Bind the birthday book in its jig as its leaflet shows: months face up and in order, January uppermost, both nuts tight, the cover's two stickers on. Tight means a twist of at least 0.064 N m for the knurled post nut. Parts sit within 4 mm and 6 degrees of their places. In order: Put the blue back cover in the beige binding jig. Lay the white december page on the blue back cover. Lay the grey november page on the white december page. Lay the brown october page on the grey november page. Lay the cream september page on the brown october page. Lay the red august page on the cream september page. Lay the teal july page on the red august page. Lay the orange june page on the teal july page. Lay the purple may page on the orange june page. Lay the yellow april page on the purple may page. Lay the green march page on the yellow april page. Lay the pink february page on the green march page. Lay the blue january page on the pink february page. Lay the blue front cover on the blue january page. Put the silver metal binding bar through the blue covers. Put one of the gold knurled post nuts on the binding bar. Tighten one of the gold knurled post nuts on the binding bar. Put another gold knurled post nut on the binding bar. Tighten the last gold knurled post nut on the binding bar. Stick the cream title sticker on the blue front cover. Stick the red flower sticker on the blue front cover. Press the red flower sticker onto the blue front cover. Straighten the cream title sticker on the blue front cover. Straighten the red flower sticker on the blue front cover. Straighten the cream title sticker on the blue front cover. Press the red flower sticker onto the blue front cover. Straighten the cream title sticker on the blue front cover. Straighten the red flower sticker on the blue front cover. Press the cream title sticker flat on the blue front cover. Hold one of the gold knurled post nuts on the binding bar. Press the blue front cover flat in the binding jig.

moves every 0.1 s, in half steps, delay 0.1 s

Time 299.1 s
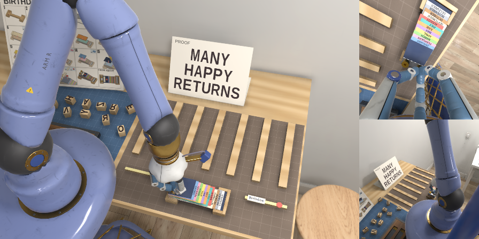C552 R480710361500600501453501412000t500493646i507502645m496506645e451575383

R500520500497612501500t500510496i492504500m493489502
R500522500498596499500
R502522501498584499500
R502522501499576502500t500502497i499502499m500497499
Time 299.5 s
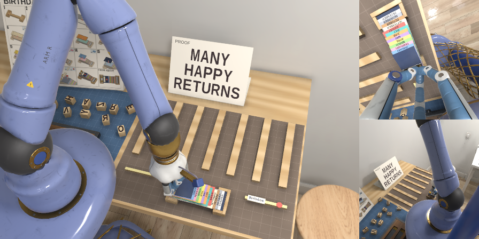C552 R480710361500600500404501471000t500492648i506501646m495505646e449578390

R504522502499566502500t500504495i499504498m499495498
R502522501498554499500t500503497i498506498m499493498
R502520501498540499500t500506497i495508499m498491499
Rt500507497i492509500m496489500
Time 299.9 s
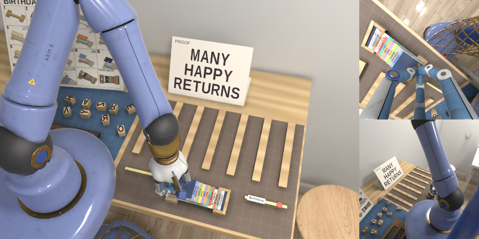C552 R480711361500600500402500519000t500492645i508502644m496505644e449581394

Rt500508498i488508500m496488501
R500518500499504502500
hold
Rt500502499i498501501m499496501
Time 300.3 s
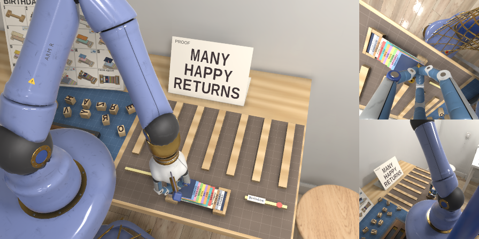C552 R480710361500600500404500527000t500493646i506502645m495505645e449581394

R501514503i497502501m498494501
R501502503t500504498i497503502m497492502
R502494501500492500500t500506498i496504502m497491502
R502492501500474500500t500504498i497502500m498496500
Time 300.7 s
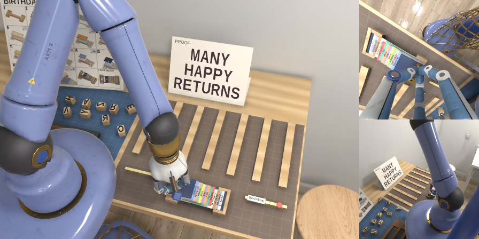C552 R480710361500600500404500527000t500491647i507502646m495504646e448581394

R502494501500448500500t500503498i498499498m501500498
R502498501502420501500t500502499m502501498
R500500500502402501500i499498498
R500500500500400500500
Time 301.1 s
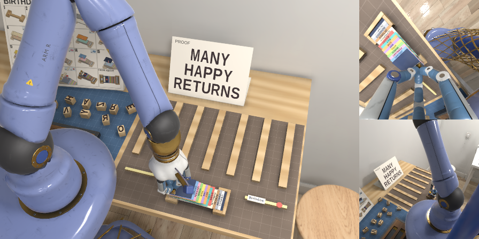C552 R480709361499600500401499487000t500492646i506505647m492503647e448578390

R500500500501400498500i499498499m502499499
R500500500502400501500
R500500500502398501500
R500500500500396500500
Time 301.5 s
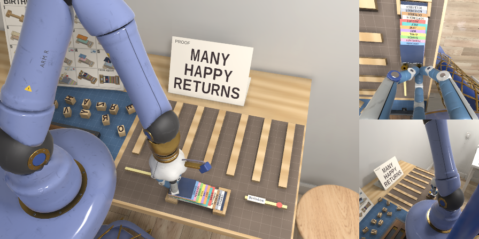C552 R480709361500600500438500422000t500492647i507505647m493504647e449574382

R500502500500410500500
R500504500502434501500
R501508498502462501500
R500510500500484500500
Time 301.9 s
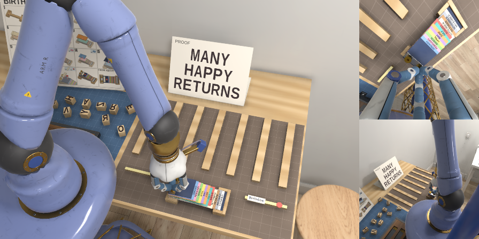C552 R480709361500600500500500400000t500492647i507505647m493504647e451572376

R500510500t500502499i498498499
Rt500504497i498497498m503499498
Rt500506496i497496498m504499497
Rt500508495i496495498m505498497
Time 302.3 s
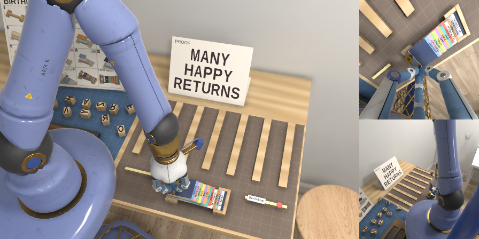C552 R481710361500600500507500400001t500492647i506504646m492504647e452573375

Rt500510495i496494499m507498497
R499508502499526502500t500512495i495493499m510497496
R499512502499568502500t500513494i494492499m512496495
R499514502500594500500
R500516500500604500500t500502499i499500500m502497499
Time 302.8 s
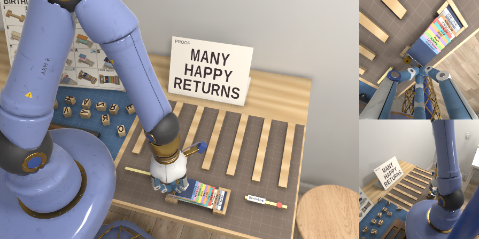C552 R480710361500600500493500400000t500492647i506503646m493505647e452573377

R500520500499606502500i500502499m502495497
R501520503499608502500i499505499m502491495
R502520501498602499500t500504498i497506500m501488495
R501520498498592499500t500505498i495506501m502485494
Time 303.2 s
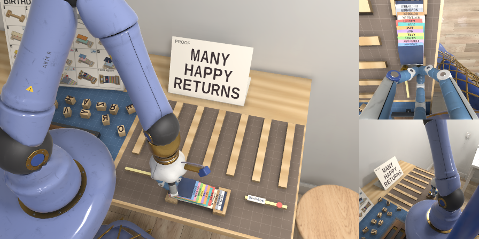C552 R480710361500600501419500441000t500493646i507502644m495507646e451576384

R500518496499582502500t500505499i493505501m504484494
R502518496499572502500
R500518496497564501500t500501500i499500502m503501500
R500518496497556501500e511526531
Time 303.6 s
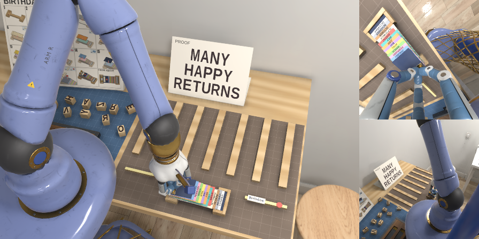C552 R481711362501600501400501499000t500494645i506504644m491502646e450578389

R499518497499542502500t500501501
Rt500502501m506501499
Rt500503500i500500501m509500498
Rt500503500m511499497
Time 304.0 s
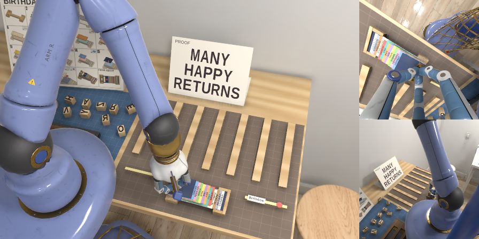C552 R481711361501600501404501526000t500493646i505503644m492504646e449580392

Rt500502500m513499496
R497512497
R497500497t500502499m514498494
R497494497499492502500
R499492497499474502500t500501499m501498498
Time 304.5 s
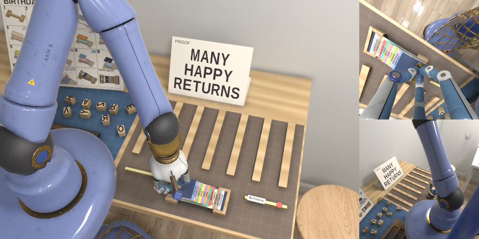C552 R481710361500600501403500526000t500493647i507505646m494505647e448579392

R501494498499444502500
R500498500500412500500t500501499
R500500500500394500500
R500500500500388500500m502499499
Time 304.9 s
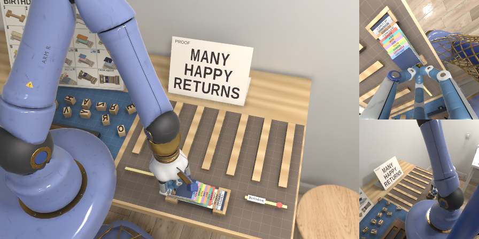C552 R480709361500600500401500485000t500492647i507504646m493504646e448577388

R500500500500386500500
R500500500502386501500
R500500500502386501500
R500500500502386501500
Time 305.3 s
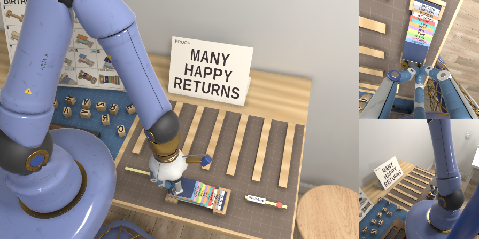C552 R480709361500600500458500409000t500492647i507504646m493504646e450573380

R500500500502388501500
R500500500502388501500
R500500500500388500500
R500500500500388500500
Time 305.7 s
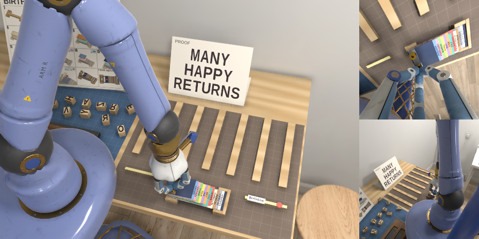C552 R480709361500600500542500409000t500492647i507504646m493504646e451571372

R500500500502386501500
R500500500502386501500
R501498498502388501500
R500500500500388500500
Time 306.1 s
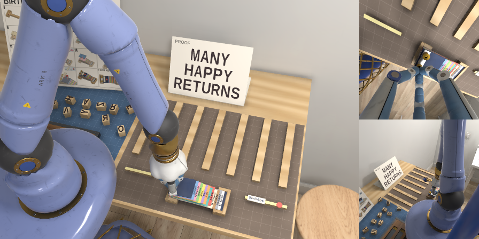C552 R480709361500600500597500474000t500492647i507504646m493504646e452570365

R500502500500404500500
R500506500500432500500
R500508500500460500500
R500510500
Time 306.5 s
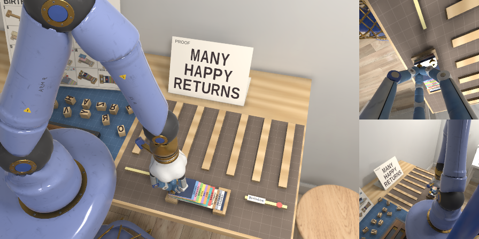C552 R480710361501600500593500537000t500492647i507504646m493504646e454570360

R500510500m503498499
R500508500499500502500i497499499m504498498
Ri496498499m506498498
R497508501i494498499m507498498
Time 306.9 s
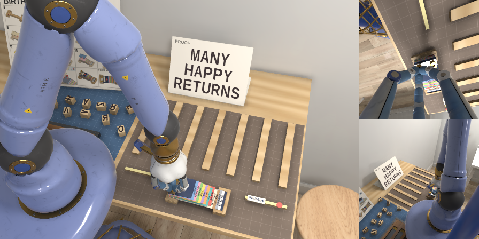C552 R481710361500600500591500541000t500492647i507504646m493503646e455570360

Ri492498498m508498497
R498510499502528501500i491498498m510498496
R498512499500576500500i491497497m511498495
R498512499499608502500
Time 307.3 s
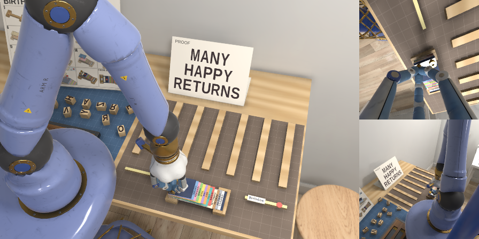C552 R481710361501600500596499527000t500491647i506502646m494503646e455570360

R498514499499618502500i500501499m501500499
R499516497499620502500
R499516497499620502500i499503500m500499500
R498516499498620499500t500504498i496505500
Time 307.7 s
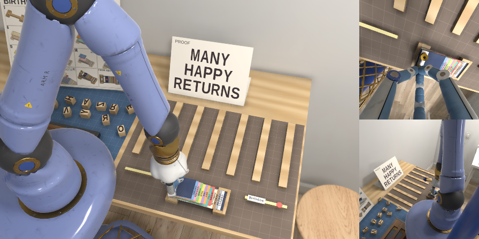C552 R480710361500600501582500443000t500491647i508501645m496505645e454571365

R500518500498620499500t500506497i493508501m498497501
R501518498499620502500t500507497i491509501m496494502
R501520498499620502500t500508497i488508500m495491502
R500520500497620501500i488508499m495488501
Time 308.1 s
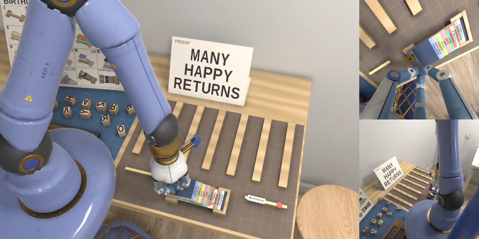C552 R480710361500600501519501402000t500492646i507501645m496506645e453572372

R500522500497618501500t500506497i488508499m496488501
R499522502497618501500
R499522502497620501500t500502498i499503500m498497500
R501522503498612499500t500504498i498506500m497496500
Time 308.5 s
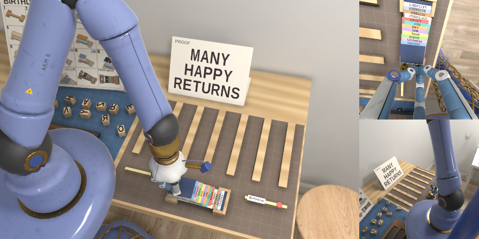C552 R480710361500600500428500430000t500491647i507500645m496505645e451574381

R501520503500598500500i496509500m496495500
R502520501499584502500t500506498i494511501m494492501
R502518501499574502500t500507499i493511502m492490502
R501518503497564501500t500508499i490509501
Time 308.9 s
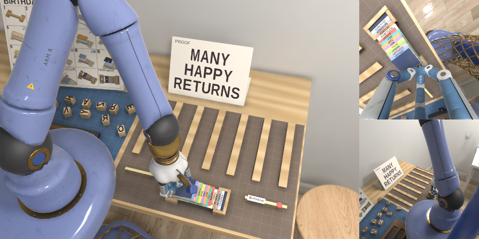C552 R480711361500600501400500493000t500493645i507502644m496506644e450577387

R499520502497554501500
R499520502500540500500
Rt500500498i498502500m499495500
Rt500499496i497503500m498492500
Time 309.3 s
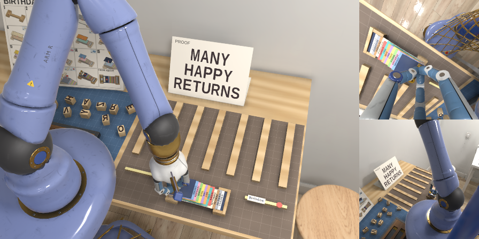C552 R481710361501600500403501526000t500494647i507502645m495506645e449579390

R500520504499504502500t500500496i496505500m497489500
Rt500502499i494508501m496489501
R504518502t500504500i493511502m496488501
R504518502500506500500i492510502m497488501
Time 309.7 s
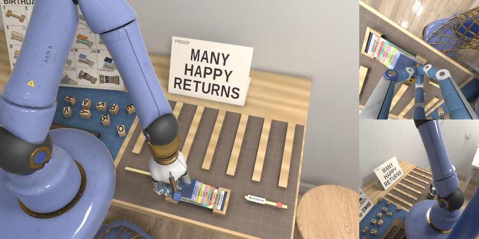C552 R480711361500600500404500527000t500490646i507499644m496503644e449579391

R504518502500514500500
R504520502500518500500t500505499i497508501m498500501
R506520502498520499500t500505499i496512501m497500501
R506520502498520499500t500504499i497513501m496500501
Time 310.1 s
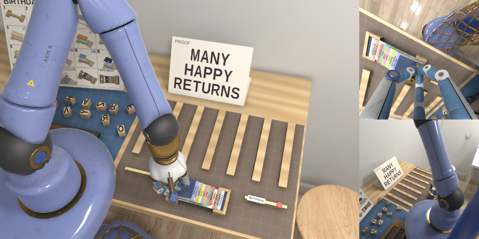C552 R480710361500600501406500534000t500490647i507499645m496503645e449579391

R501520503500518500500i496513501m495497501
R501518503500516500500t500502499i496512502m494494502
R501518503500514500500t500503498i494512502m494491502
R500518504500512500500
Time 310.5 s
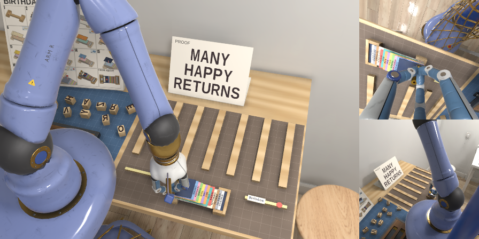C552 R480711360500600500411500546000t500492646i507502644m495506644e449580392

R502518505500510500500t500502499i498503502m499495502
R503518503500508500500i496504502m501492501
R503518503500508500500i493505501m502490500
Ri491507501m501488500
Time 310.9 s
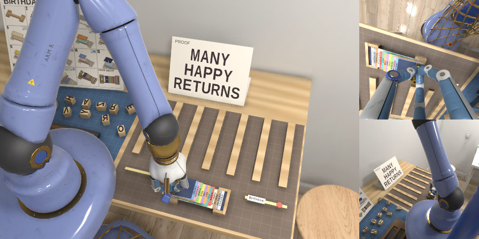C552 R480710361500600500414500551000t500491647i507500645m496504645e449580393

Ri490509501m499488500
Rm498488500
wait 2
R506514502
R506506502
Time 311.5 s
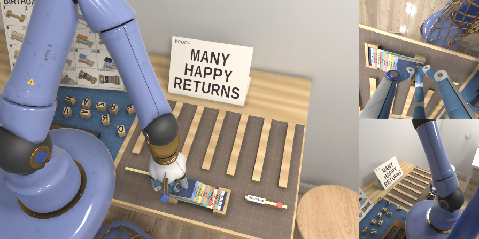C552 R480710361500600500415500552000t500489647i506499646m496503646e449580393

R506500502
R504496502i500503499m499501499
R504490502i500500498m501502498
R502486501i502496498
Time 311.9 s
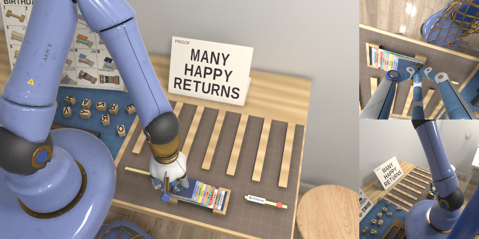C552 R480709361500600500415500552001t500489647i504507648m493500647e448579393

R500490500500502500500
hold
hold
hold
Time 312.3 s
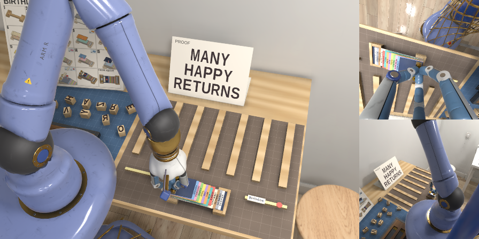C552 R480707361500600500415500553000t500492646i507505647m493504646e446578393

R515500500500492500500t500494500i505503500m494503500
R534502497500480500500t500489500i510505500m490506500
R552504493500462500500t500487500i512506500m488507500
R563504493500446500500m491505501
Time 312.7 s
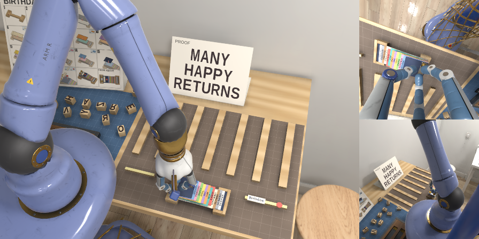C552 R485708360500600500410500543015t500484646i513508646m487507646e448579393

R566504492500436500500m495503501
R563504493501432498500
R561504493503432499500
R559504494501432498500
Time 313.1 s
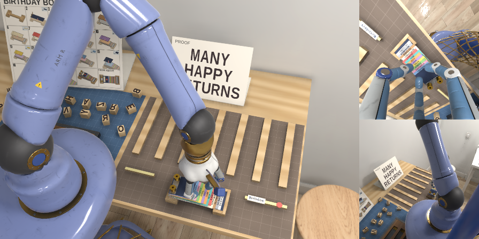C552 R500708359499600500400499495029t500478646i519511646m481511647e456583390

R557502493501430498500
R557502493501428498500
R559504494500430500500
R561504495500430500500
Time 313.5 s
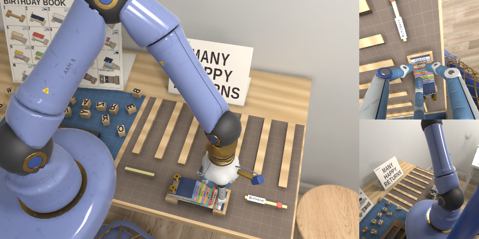C552 R511709358500600500414500450029t500478646i520511646m481511647e464586385

R561504493501434498500
R567504491503436499500
R573508491503444499500
R575512492501454498500
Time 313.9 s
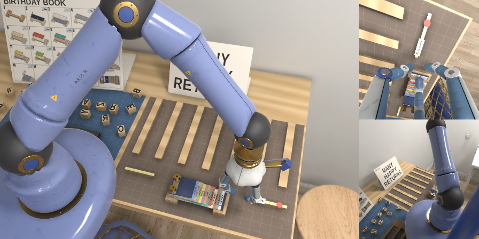C552 R527710356499600500455499411029t500478646i520511646m481511647e472591380

R551524493501474498500
R522534498
R507524499
R500508500
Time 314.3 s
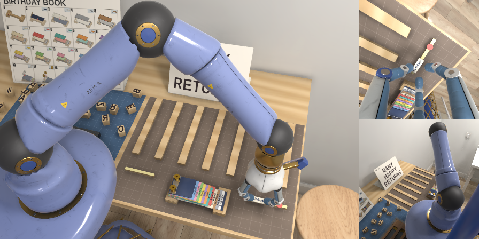C552 R536716355499600500471500404029t500478646i520511646m481511647e480599377

hold
hold
R496512500
R489524500500502500500
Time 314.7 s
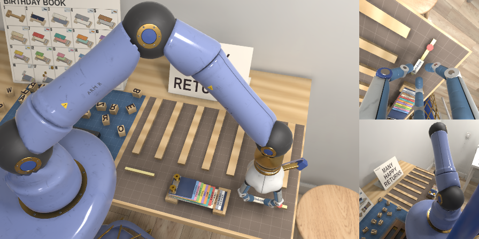C552 R536716355500600500471500404029t500478646i520511646m481511647e480599377

R491524501
R497516501
R500510500
R500506500
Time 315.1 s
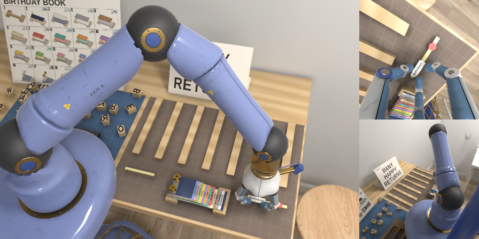C552 R535721355500600500470500405029t500478646i520511646m481511647e481601377

R500504500
R500502500
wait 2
Rt500504500i496498500m505497500
hold
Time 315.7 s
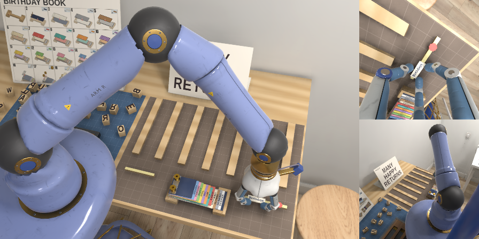C552 R535722355500600500470500405029t500478646i520511646m481511647e481602377

Rt500504500i496498500m505497500
Rt500504500i496498500m505497500
Rt500504500i496498500m505497499
Rt500504500i496497500m506497499
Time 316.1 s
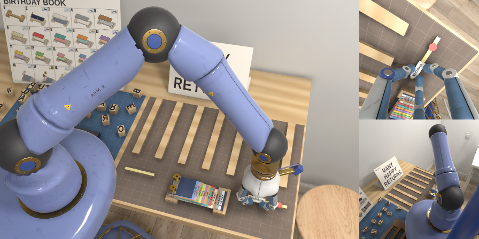C552 R535722355500600500470500405019t500483646i515509647m485509647e481602377

Rt500499500i495497500m505496499
Ri495497500m505496500
Rt500499500i495497500m504496500
Ri494496499m505496499
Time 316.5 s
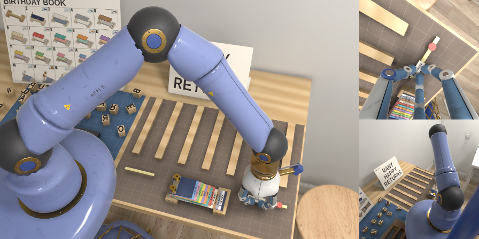C552 R535721355500600500470500405012t500484646i511507647m490507647e481602377

Ri494496499m506496499
Rt500502500i497497498m504497498
Rt500506498i493495495m507494495
Rt500507497i492494494m509493494
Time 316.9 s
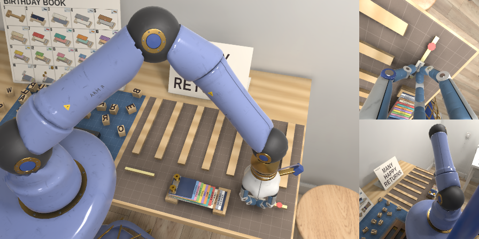C552 R535721355500600500470500405007t500484647i507506648m493506648e481602377

Rt500505498i492494495
hold
hold
R500496504
R500486504
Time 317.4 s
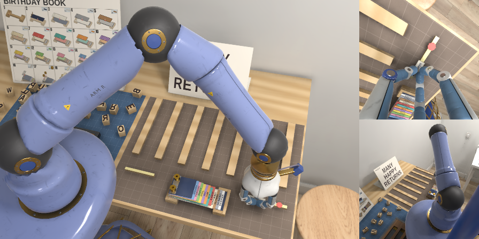C552 R535721355500600500470500405004t500487646i507505647m494505647e481602377

R500466500
R496452498500496500500m507495496
R484442502500474500500
R468444504500450500500
